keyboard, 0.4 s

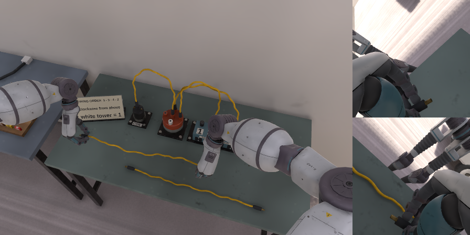R 90 1038 455, -19 94 28, -33 21 -92, 7, tips 22 43 154, 34 72 155, 11 68 155. L -433 1038 610, 32 94 11, 22 -19 96, 7, tips 21 -42 153, 34 -71 154, 11 -68 155. Camera 1149, -1 83 56, 100 2 0

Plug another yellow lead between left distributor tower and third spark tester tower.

R> d15 r24 w10 i12 e5 j10 x7 L> d31 r25 w5 i4 q4 l15 x7
